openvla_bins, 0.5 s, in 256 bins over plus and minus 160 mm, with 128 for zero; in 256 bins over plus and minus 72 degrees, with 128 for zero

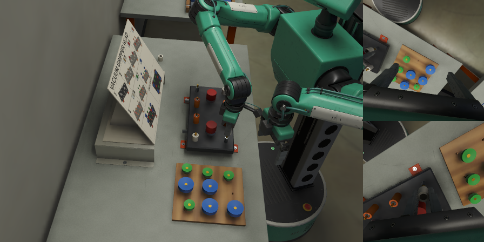R 177 33 1425, -6 69 72, -36 66 -66, 23. L 273 79 1174, -5 69 72, 28 70 -65, 110. Base. Camera 1151, 5 -69 -72

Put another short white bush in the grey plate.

125 139 140 128 128 128 33 128 128 128 128 128 128 255 128 128 128
